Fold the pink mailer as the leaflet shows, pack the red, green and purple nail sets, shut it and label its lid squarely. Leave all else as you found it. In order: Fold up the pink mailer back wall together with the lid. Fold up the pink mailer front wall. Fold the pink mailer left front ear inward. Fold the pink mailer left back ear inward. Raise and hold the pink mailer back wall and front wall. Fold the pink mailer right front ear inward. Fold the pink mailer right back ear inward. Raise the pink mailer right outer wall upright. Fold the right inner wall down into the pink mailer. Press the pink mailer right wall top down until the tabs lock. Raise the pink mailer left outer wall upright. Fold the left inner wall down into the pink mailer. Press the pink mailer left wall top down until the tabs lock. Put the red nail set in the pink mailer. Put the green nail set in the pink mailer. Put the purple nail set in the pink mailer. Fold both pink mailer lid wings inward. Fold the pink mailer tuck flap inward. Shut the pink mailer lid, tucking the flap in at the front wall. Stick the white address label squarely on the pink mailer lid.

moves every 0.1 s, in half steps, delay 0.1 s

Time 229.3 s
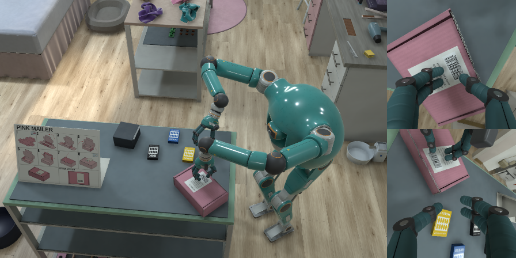C547 R511865566458575448418444485030t500476646i512523647m488523646e523824670 L516878528497600504599502516026t500522646i512479646m488478647e587819499

L533454458525486518500e574482431
L531462457525484518500e576490436
L530464459523486517500
L532464460523486517500
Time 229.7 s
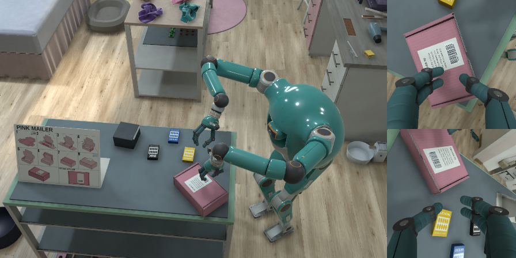C547 R512865566458575448419444485030t500476646i512523647m488523646e523824670 L522868519482596520595512529026t500522646i512479646m488478647e602815485

L532464460525486518500
L529468461523486517500
L518480475514492509500
L506494492505498503500
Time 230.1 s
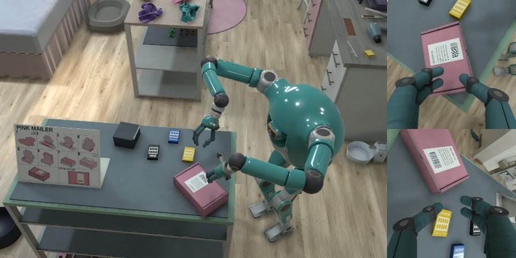C547 R512865566458574448419444485030t500476646i512523647m488523646e523824670 L528861511468589533590518541026t500522646i512479646m488478647e619816475

hold
hold
R496484509t500496500i500504500m500504501 L504484491t500504500i500496500m500497500
R492468516t500487500i500513500m500512501 L508468482t500512500i500488500m500488500
